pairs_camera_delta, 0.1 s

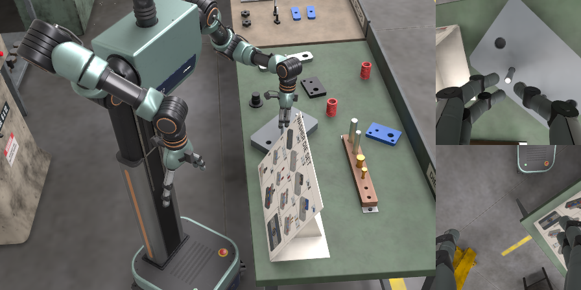R -92 99 1337, 7 71 70, 55 -62 57, 126, tips 0 -75 146, 12 74 147, -12 74 147. L 253 -88 1951, 0 79 61, 13 -61 78, 14, tips 0 16 145, 12 -20 147, -12 -11 145. Base. Camera 2358, -7 -71 -70

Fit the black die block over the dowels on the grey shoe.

R: position x=+0 y=+0 z=+0 rotation rx=+0.0 ry=-0.1 rz=+0.1 index index_x=+0 index_y=+0 index_z=+0 middle middle_x=+0 middle_y=+0 middle_z=+0 | L: position x=+0 y=-7 z=-6 rotation rx=+0.0 ry=-0.1 rz=+0.1 grip=+12 thumb thumb_x=+0 thumb_y=+6 thumb_z=+1 index index_x=+0 index_y=-1 index_z=+0 middle middle_x=+0 middle_y=-9 middle_z=+1 | base forward=+0 left=+0 turn_left=+0.0
